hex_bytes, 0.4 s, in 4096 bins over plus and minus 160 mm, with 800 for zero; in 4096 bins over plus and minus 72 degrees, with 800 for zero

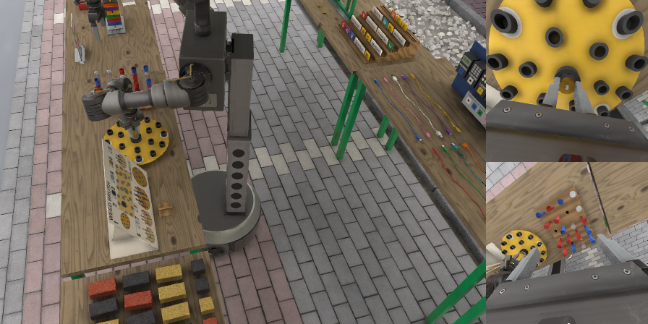R -637 1126 1790, 0 100 0, 0 0 100, 110. L -462 1458 1432, 0 100 0, 67 0 74, 27. Base. Camera 2343, 3 75 66, 100 -4 0

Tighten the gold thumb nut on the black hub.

8008008008008008000008057FE8018017FF930E22800800800
